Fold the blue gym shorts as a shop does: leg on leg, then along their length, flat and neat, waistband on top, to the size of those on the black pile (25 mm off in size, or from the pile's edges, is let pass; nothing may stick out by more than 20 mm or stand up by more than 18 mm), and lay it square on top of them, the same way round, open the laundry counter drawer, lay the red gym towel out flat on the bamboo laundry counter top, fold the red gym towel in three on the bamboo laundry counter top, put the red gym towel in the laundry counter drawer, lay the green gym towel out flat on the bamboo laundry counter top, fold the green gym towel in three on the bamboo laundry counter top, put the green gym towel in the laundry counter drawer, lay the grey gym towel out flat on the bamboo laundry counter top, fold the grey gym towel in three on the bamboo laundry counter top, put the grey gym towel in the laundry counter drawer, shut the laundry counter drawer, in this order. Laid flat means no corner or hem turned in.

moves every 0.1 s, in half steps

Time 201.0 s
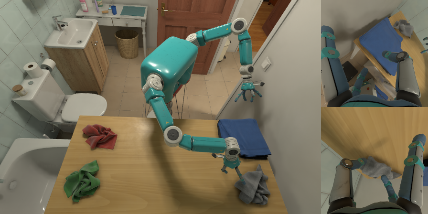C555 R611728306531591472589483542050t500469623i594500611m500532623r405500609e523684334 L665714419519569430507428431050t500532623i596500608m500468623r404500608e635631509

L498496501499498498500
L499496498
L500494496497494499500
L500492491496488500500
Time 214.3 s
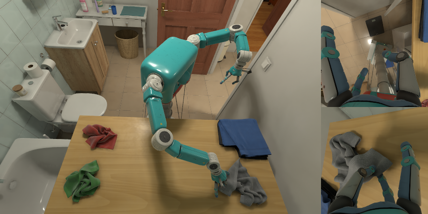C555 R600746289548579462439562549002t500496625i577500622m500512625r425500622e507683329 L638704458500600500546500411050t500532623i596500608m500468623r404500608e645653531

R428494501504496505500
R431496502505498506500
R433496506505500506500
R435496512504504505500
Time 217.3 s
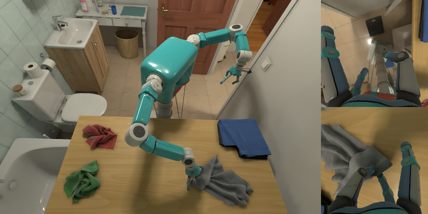C555 R563745296538587467435550558002t500496624i577500622m500512625r425500622e477671329 L638704458500600500546500411050t500532623i596500608m500468623r404500608e645653531

R494456508495502496500
R494444510495500493500
R494442510494500492500
R493438512492500494500
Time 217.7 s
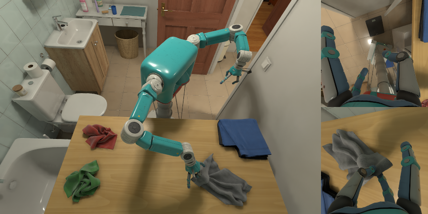C555 R562734298542583463438556556002t500496624i577500622m500512625r425500622e473666331 L638704458500600500546500411050t500532623i596500608m500468623r404500608e645653531

R491434514492500494500
R491430516494500492500
R490430518494500492500
R490428518492500491500
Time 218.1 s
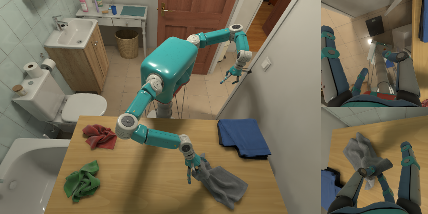C555 R560719301546578459442562553002t500496625i577500622m500512625r425500622e467659334 L638704458500600500546500411050t500532623i596500608m500468623r404500608e645653531

R490426521491500489500
R488422524491500489500
R487422525489502488500
R487422528488502487500
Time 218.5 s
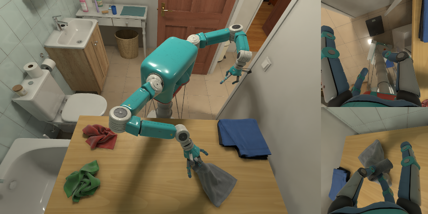C555 R558703306552571452448571548002t500496625i577500622m500511625r425500622e460652339 L638704458500600500546500411050t500532623i596500608m500468623r404500608e645653531

R488420529488502487500
R487420531489502488500
R486420532489500488500
R484420534488500487500
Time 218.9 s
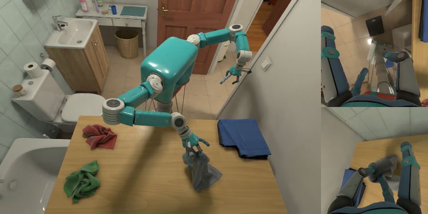C555 R555685313558561446455579541002t500496625i577500622m500511625r425500622e453646346 L638704458500600500546500411050t500532623i596500608m500468623r404500608e645653531

R486422535489502485500
R488424537488502487500e475492523
R488424537488502487500
R489426535488504487500
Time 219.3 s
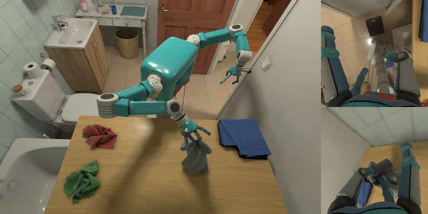C555 R553668320562550440464587534002t500496625i577500622m500511625r425500622e447643352 L638704458500600500546500411050t500532623i596500608m500468623r404500608e645653531

R490428536488504487500
R491428539488504487500
R491432539486506488500
R492434538486506488500
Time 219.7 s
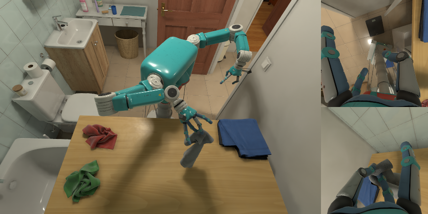C555 R551653328564537433474593527002t500495625i577500622m500511625r425500622e445643353 L638704458500600500546500411050t500532623i596500608m500468623r404500608e645653531

R495438537489504488500e505494497
R495440537489504488500e505480507
R495444537488504490500e507476511
R493448536489504491500e513488497
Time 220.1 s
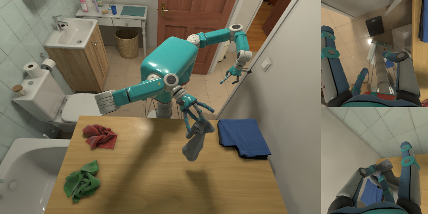C555 R550641336564526428482596519002t500495625i577500622m500511625r425500622e447639354 L638704458500600500546500411050t500532623i596500608m500468623r404500608e645653531

R494450535489504491500e530508470
R497452531489504491500e561536434
R497460526492502491500e596556414
R497476513e573542441
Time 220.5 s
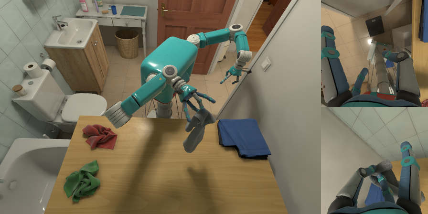C555 R549632342564518425488598514002t500495625i577500622m500511625r425500622e459646342 L638704458500600500546500411050t500532623i596500608m500468623r404500608e645653531

R499486507
R495494503498502499500
hold
hold
